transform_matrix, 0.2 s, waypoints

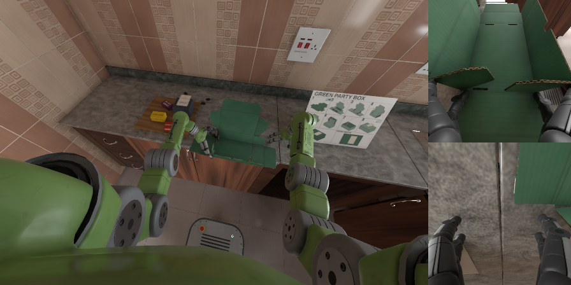R 667 -287 909, 21 0 -98, 1 100 1, 126, tips 18 -74 146, 18 74 147, -18 74 147, -18 -73 147. L 566 109 908, 1 -72 -70, -100 1 -3, 126, tips 18 100 128, 18 -102 129, -18 -63 147, -18 70 145. Base. Head 12 56. Camera 99 15 1635, 55 12 -83, 21 -98 0
right matrix: -0.977 0.011 0.214 0.667 0.013 1.000 0.005 -0.287 -0.214 0.007 -0.977 0.909; gripper: 0.126; thumb: 0.018 -0.074 0.146; index: 0.018 0.074 0.147; middle: -0.018 0.074 0.147; ring: -0.018 -0.073 0.147
left matrix: -0.028 -1.000 0.014 0.566 -0.696 0.009 -0.718 0.109 0.717 -0.030 -0.696 0.908; gripper: 0.126; thumb: 0.018 0.100 0.128; index: 0.018 -0.102 0.129; middle: -0.018 -0.063 0.147; ring: -0.018 0.070 0.145
base: 0.000 0.000 0.000
head: 0.211 0.979

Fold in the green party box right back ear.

right matrix: -0.983 0.011 0.182 0.693 0.011 1.000 -0.003 -0.280 -0.182 -0.001 -0.983 0.909; thumb: 0.018 -0.074 0.147; index: 0.018 0.074 0.146; ring: -0.018 -0.074 0.147
left matrix: -0.007 -1.000 -0.013 0.563 -0.694 0.014 -0.720 0.107 0.720 0.004 -0.694 0.898; middle: -0.018 -0.064 0.147; ring: -0.018 0.061 0.147
head: 0.208 0.979
